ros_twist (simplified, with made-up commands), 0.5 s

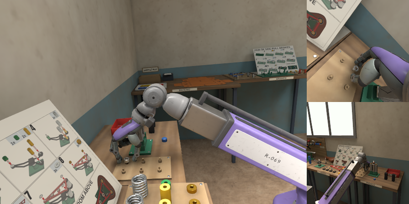R 616 -215 845, 0 0 -100, 96 -29 0, 34, tips 15 23 122, 23 72 124, 6 72 123, -8 29 72, -18 31 65. Base. Camera 632 365 1181, -20 -94 -26, -97 23 -9

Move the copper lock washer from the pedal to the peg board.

twist: {linear: {x: 0.001, y: 0.000, z: 0.033}, angular: {x: 0.00, y: 0.00, z: 0.00}}
gripper: {position: 0.034}
thumb: {thumb_x: 0.000, thumb_y: 0.000, thumb_z: 0.000}
index: {index_x: 0.000, index_y: 0.000, index_z: 0.000}
middle: {middle_x: 0.000, middle_y: 0.000, middle_z: 0.000}
ring: {ring_x: -0.001, ring_y: 0.003, ring_z: 0.010}
little: {little_x: -0.001, little_y: 0.002, little_z: 0.005}
cmd_vel: {linear: {x: 0.000, y: 0.000}, angular: {z: 0.000}}
